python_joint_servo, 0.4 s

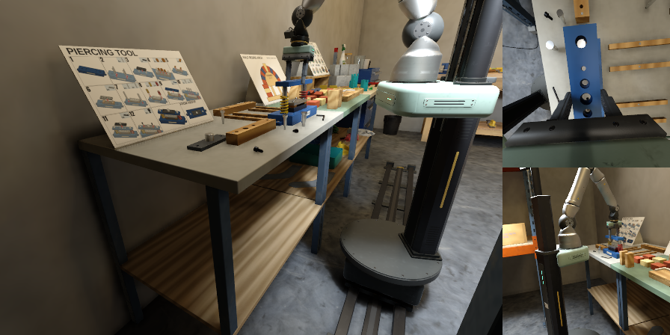R joints 20 21 17 125 8 32 -80, 455 1 966, 7 17 -98, 93 -36 0, 52. Torso joints 565. Base. Camera 429 1035 1020, 18 -91 -38, -98 -19 -3
arm.servo_j([0.350, 0.359, 0.293, 2.188, 0.143, 0.558, -1.395])
arm.gripper.move(0.052)
torso.move(0.565)
base.move(0.000, 0.000, 0.000)

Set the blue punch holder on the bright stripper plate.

arm.servo_j([0.352, 0.358, 0.293, 2.189, 0.144, 0.557, -1.398])
arm.gripper.move(0.041)
